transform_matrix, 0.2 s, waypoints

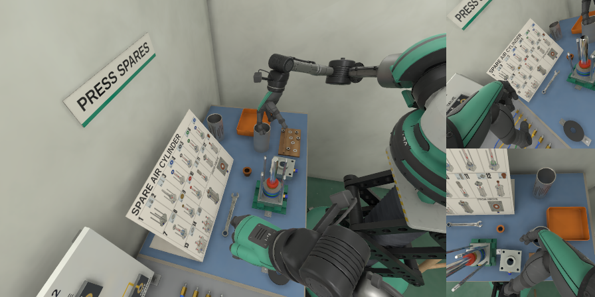R 452 -120 187, -41 57 -71, 70 -30 -65, 96, tips 15 -8 124, 23 102 125, 6 103 125, -9 40 66, -21 39 59. L 439 323 265, 1 0 -100, -91 42 -1, 32, tips 16 -15 108, 16 -79 108, 6 -43 74, -10 -40 66, -21 -39 59. Base. Camera 426 465 729, 25 -63 -74, -96 -26 -10
right matrix: 0.584 0.698 -0.414 0.452 0.763 -0.297 0.574 -0.120 0.278 -0.651 -0.706 0.187; gripper: 0.096; thumb: 0.015 -0.008 0.124; index: 0.023 0.102 0.125; middle: 0.006 0.103 0.125; ring: -0.009 0.040 0.066; little: -0.021 0.039 0.059
left matrix: -0.416 -0.909 0.009 0.439 -0.909 0.416 0.003 0.323 -0.006 -0.007 -1.000 0.265; gripper: 0.032; thumb: 0.016 -0.015 0.108; index: 0.016 -0.079 0.108; middle: 0.006 -0.043 0.074; ring: -0.010 -0.040 0.066; little: -0.021 -0.039 0.059
base: 0.000 0.000 0.000

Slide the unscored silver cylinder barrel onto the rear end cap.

right matrix: 0.404 0.849 -0.341 0.462 0.882 -0.262 0.392 -0.145 0.244 -0.459 -0.854 0.183; gripper: 0.095
left matrix: -0.416 -0.909 0.009 0.439 -0.909 0.416 0.003 0.322 -0.007 -0.007 -1.000 0.265; thumb: 0.016 -0.014 0.108; little: -0.021 -0.039 0.060
base: 0.000 0.000 -0.001
